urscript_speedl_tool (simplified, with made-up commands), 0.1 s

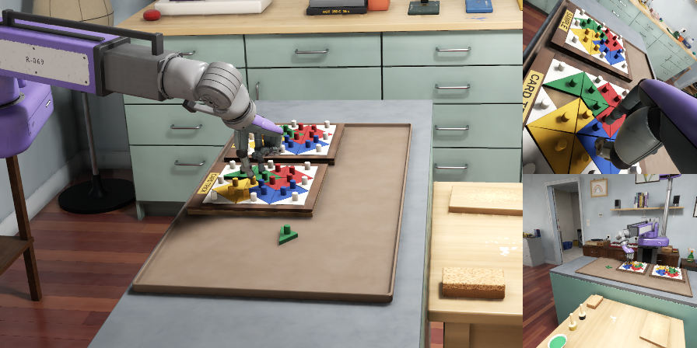R -49 617 1586, -1 100 0, 57 0 82, 7, tips 15 29 122, 15 67 123, 6 36 83, -8 31 77, -18 31 67. Base. Camera 688, -2 37 93, 100 6 0

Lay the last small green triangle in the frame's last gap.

speedl(in_tool([-0.221, -0.129, 0.004, -0.07, -0.04, 1.41]), a=5)
rq_move(235)
set_thumb([0.000, 0.000, 0.000])
set_index([0.000, 0.000, 0.000])
set_middle([0.000, 0.000, 0.000])
set_ring([0.000, 0.000, 0.000])
set_little([0.000, 0.001, 0.010])
set_base([0.000, 0.000, 0.00])
